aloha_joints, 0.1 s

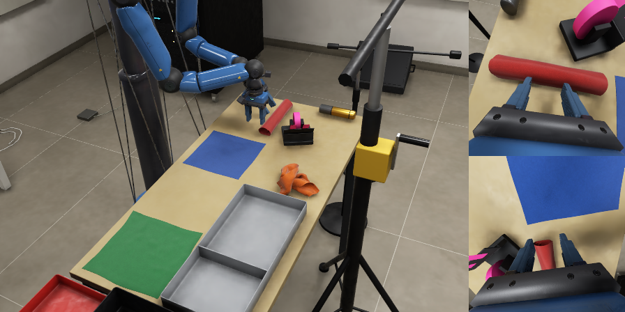R joints -30 12 88 0 -100 -60, 450 -1 97, 0 0 -100, -100 0 0, 50. L joints -12 -20 105 -9 -50 -164, 432 168 50, 59 0 -81, 0 -100 0, 60. Torso joints 845. Base. Camera 1190 -1476 1165, -40 69 -60, 89 46 -6
[-0.212, -0.344, 1.828, -0.164, -0.870, -2.867, 0.64, -0.528, 0.203, 1.544, -0.004, -1.751, -1.043, 0.54, 0.845, 0.000, 0.000, 0.000]

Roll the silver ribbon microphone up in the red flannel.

[-0.213, -0.342, 1.803, -0.168, -0.848, -2.862, 0.63, -0.528, 0.203, 1.544, -0.004, -1.750, -1.043, 0.54, 0.845, 0.000, 0.000, 0.000]
